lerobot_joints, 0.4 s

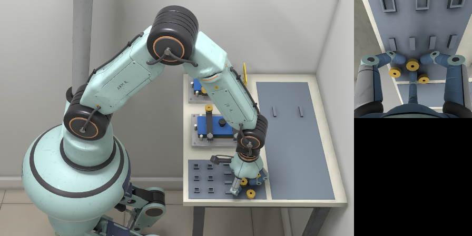R joints 12 22 117 4 31 -72, 393 -88 2, 0 0 -100, 56 83 0, 35, tips 0 -26 133, 22 13 133, -22 13 133. Torso joints 192. Base. Camera 194 -843 1209, 0 64 -77, 100 -1 -1
{"j1.pos": 11.9, "j2.pos": 21.8, "j3.pos": 117.2, "j4.pos": 4.5, "j5.pos": 30.7, "j6.pos": -71.5, "grip.pos": 25, "thumb_x.pos": 0.0, "thumb_y.pos": -25.9, "thumb_z.pos": 132.6, "index_x.pos": 22.1, "index_y.pos": 12.8, "index_z.pos": 132.7, "middle_x.pos": -21.9, "middle_y.pos": 12.8, "middle_z.pos": 132.8, "t1.pos": 192.0, "forward.pos": 0.0, "left.pos": 0.0, "turn_left.pos": 0.0}

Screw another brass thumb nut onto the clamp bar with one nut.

{"j1.pos": 12.0, "j2.pos": 21.8, "j3.pos": 117.4, "j4.pos": 4.5, "j5.pos": 30.6, "j6.pos": -71.7, "grip.pos": 17, "thumb_x.pos": 0.0, "thumb_y.pos": -19.9, "thumb_z.pos": 132.6, "index_x.pos": 18.1, "index_y.pos": 9.8, "index_z.pos": 132.7, "middle_x.pos": -16.9, "middle_y.pos": 9.8, "middle_z.pos": 132.8, "t1.pos": 192.0, "forward.pos": -0.2, "left.pos": 0.0, "turn_left.pos": 0.0}
